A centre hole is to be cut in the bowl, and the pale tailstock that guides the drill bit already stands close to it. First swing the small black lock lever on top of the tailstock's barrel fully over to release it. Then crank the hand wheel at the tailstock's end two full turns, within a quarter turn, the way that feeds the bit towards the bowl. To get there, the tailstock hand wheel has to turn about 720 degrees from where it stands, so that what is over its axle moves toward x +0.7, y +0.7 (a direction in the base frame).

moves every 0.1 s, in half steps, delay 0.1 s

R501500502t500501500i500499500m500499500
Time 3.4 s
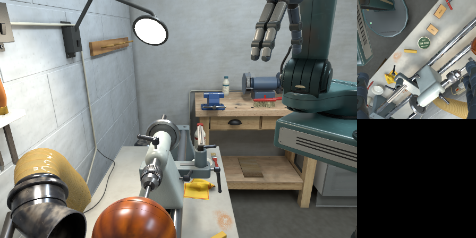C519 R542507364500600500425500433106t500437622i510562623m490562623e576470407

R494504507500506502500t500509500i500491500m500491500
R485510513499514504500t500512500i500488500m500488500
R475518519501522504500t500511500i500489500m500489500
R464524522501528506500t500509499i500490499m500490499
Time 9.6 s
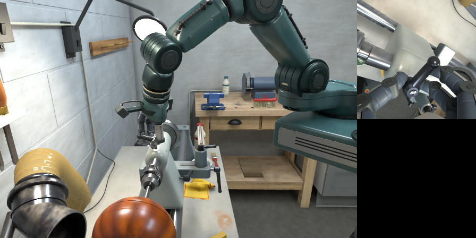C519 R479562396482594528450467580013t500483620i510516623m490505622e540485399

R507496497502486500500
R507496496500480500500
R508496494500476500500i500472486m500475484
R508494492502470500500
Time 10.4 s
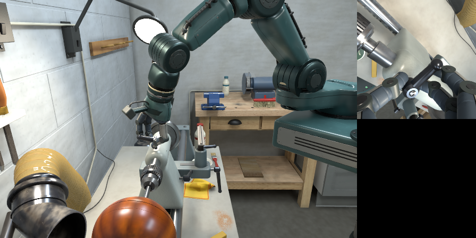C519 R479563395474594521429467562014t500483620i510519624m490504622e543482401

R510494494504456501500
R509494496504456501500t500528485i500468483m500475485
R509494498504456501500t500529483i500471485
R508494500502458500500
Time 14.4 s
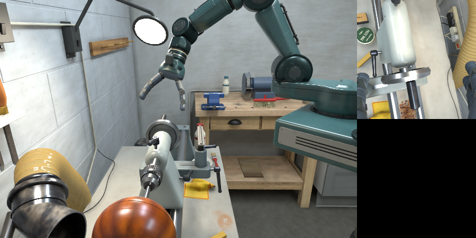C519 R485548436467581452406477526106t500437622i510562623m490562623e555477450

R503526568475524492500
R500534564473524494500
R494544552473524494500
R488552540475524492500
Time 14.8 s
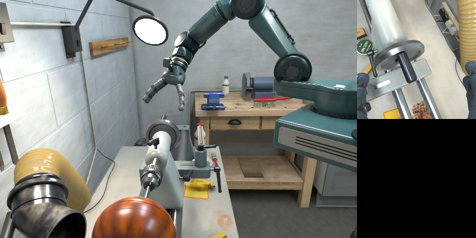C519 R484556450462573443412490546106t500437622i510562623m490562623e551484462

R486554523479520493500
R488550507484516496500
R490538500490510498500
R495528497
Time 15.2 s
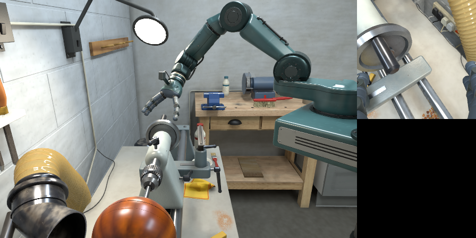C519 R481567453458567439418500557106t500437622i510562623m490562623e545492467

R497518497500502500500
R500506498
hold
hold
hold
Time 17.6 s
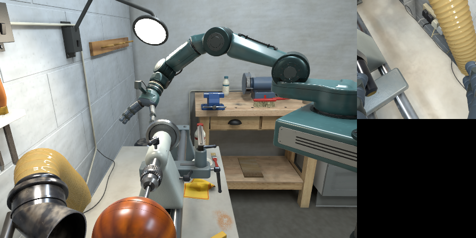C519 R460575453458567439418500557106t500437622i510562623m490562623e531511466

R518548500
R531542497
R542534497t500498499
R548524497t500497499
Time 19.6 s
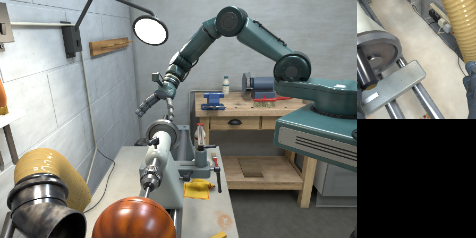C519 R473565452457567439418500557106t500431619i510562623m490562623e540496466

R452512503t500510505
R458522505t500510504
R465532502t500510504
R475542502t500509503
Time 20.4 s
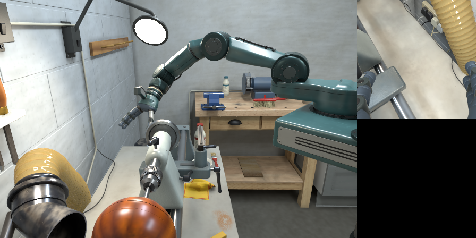C519 R460579453457567439418500558102t500445625i510562623m490562623e531513467

R537538498t500495499
R546528496t500494498
R552520498t500493498
R556508497t500493497
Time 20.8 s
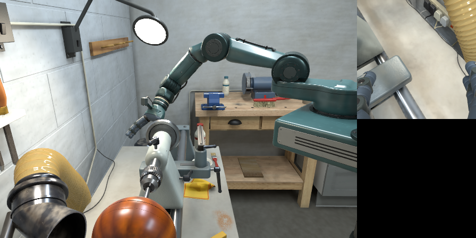C519 R468587453457567440419500558104t500443624i510562623m490562623e533511469

R556494497t500493497
R552482496t500493497
R548472495t500493497
R540462495t500492497
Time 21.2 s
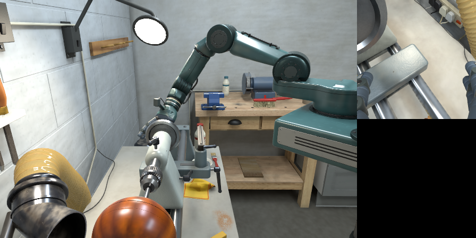C519 R478586453457567440419499558106t500440623i510562623m490562623e538503470

R532454495
R518448494t500493497
R505448495
R493450496
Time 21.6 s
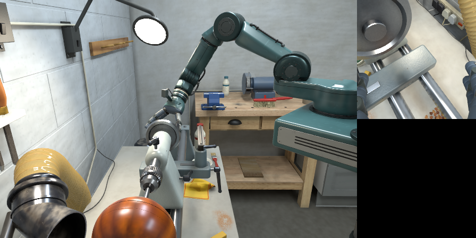C519 R483577452457567440418499558106t500435621i510562623m490562623e543495468

R484454500t500499499
R479462501t500501500
R477472501t500503501
R481482502t500505502
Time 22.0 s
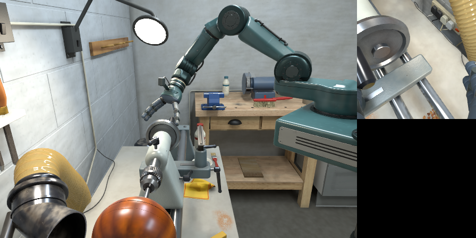C519 R480568452457567440418499557106t500431619i510562623m490562623e544493467

R485488503t500506503
R494492501t500507503
Rt500508504
R502498500t500508504
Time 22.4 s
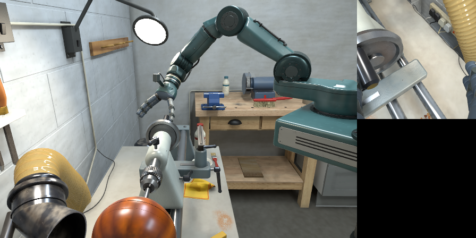C519 R477566452457567439418499557106t500433620i510562623m490562623e543493466

Rt500508504
Rt500508503
Rt500508503
hold
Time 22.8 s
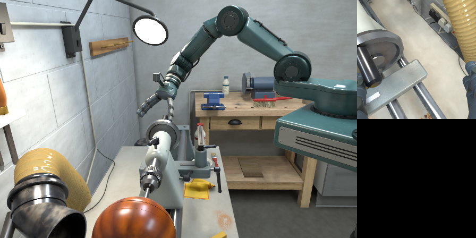C519 R477566452457567439418500557106t500436622i510562623m490562623e543493466

hold
hold
hold
R510490500t500504502i500501500m500501500
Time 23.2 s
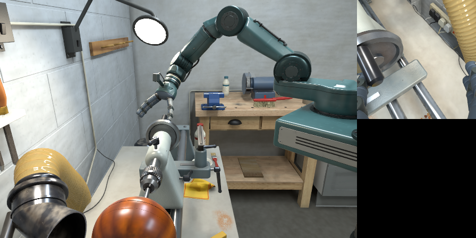C519 R477566452457567439418500557106t500438623i510562623m490562623e543493466

R518478500
R526460496493500504500t500502501
R533444489483500510500t500500501
R539430484478500515500t500496498
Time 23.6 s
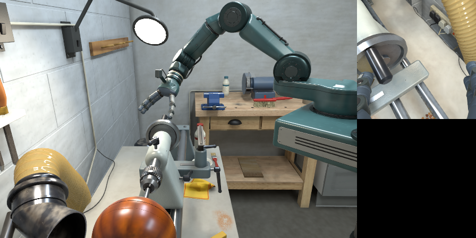C519 R480560451455564437418500558106t500441624i510563623m490563623e548488466

R538420480476500517500t500496498
R535420475476500517500
R530428476477498517500t500498499
R523440479480498514500
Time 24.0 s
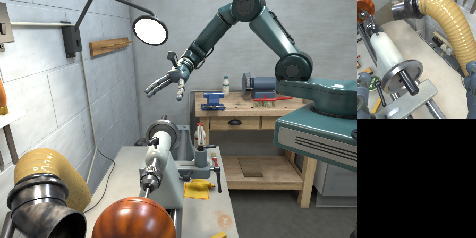C519 R487543447448546428419500558106t500437623i510563623m490563623e558481465

R518454486485500511500
R512474493492500506500
hold
hold
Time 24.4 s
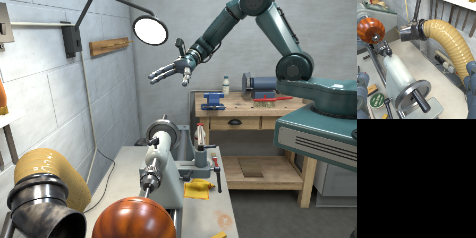C519 R490535444446536424418499558106t500437622i510563623m490563623e561479464

hold
hold
hold
hold
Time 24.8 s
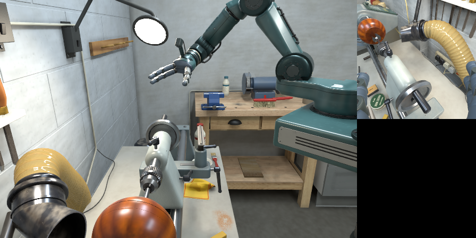C519 R490535444446536424418499558106t500437622i510563623m490563623e561479464

hold
hold
hold
hold
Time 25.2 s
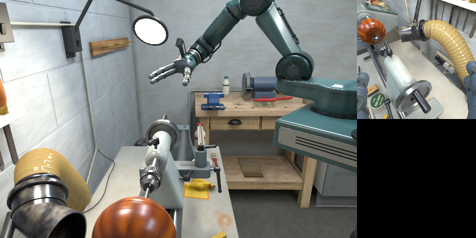C519 R490535444446536424418499558106t500437622i510563623m490563623e561479464

hold
hold
hold
hold
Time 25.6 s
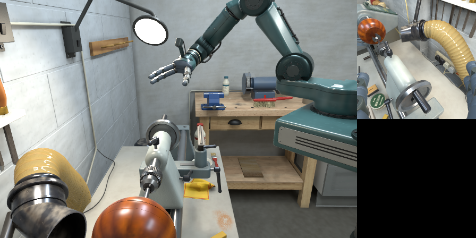C519 R490535444446536424418499558106t500437622i510563623m490563623e561479464

done
